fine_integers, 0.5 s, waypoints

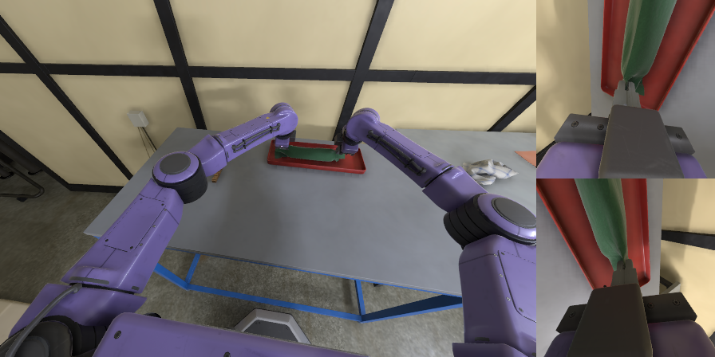R 735 -201 64, 50 0 -87, 87 -1 50, 3. L 738 32 62, 50 -1 -87, -87 1 -50, 4. Base. Head 8 48. Camera 130 11 528, 66 9 -74, 14 -99 0
73533,-20077,6370,19426,19182,5122,292,73828,3161,6245,-19179,19488,-5232,408,0,0,0,1376,8373

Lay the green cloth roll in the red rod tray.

75310,-20221,3940,19026,18788,5612,26,75629,3196,3817,-18806,19101,-5659,275,-3,0,-1,1376,8363
